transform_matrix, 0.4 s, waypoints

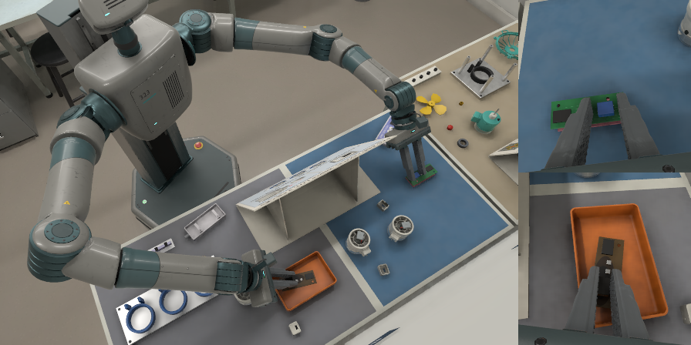R 757 -200 27, 39 47 -79, 76 -64 0, 15. L 893 302 34, 61 -26 -75, -41 -91 -1, 32. Base. Camera 848 -401 1029, -32 37 -87, 80 60 -4
right matrix: 0.510 0.764 0.394 0.757 0.606 -0.645 0.465 -0.200 0.610 0.001 -0.793 0.027; gripper: 0.015
left matrix: 0.685 -0.406 0.605 0.893 -0.308 -0.914 -0.264 0.302 0.660 -0.006 -0.751 0.034; gripper: 0.032
base: 0.000 0.000 0.000

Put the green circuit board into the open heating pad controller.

right matrix: 0.511 0.764 0.394 0.757 0.606 -0.645 0.465 -0.200 0.610 0.001 -0.793 0.027; gripper: 0.025
left matrix: 0.685 -0.406 0.605 0.893 -0.308 -0.914 -0.264 0.302 0.660 -0.005 -0.751 0.033; gripper: 0.000
base: 0.000 0.000 0.001
